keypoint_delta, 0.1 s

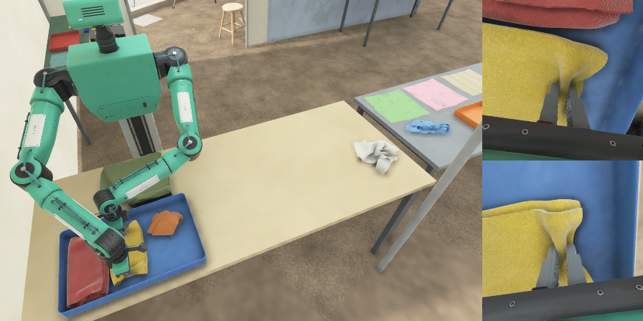R -442 1063 470, 0 100 -1, 36 0 -93, 11. L -509 1063 636, 0 100 0, -36 0 93, 11. Base. Camera 1870, -1 72 70, 100 2 0

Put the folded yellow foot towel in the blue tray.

R501504497501500498498501506 L500504501501500497498500506 B500500500
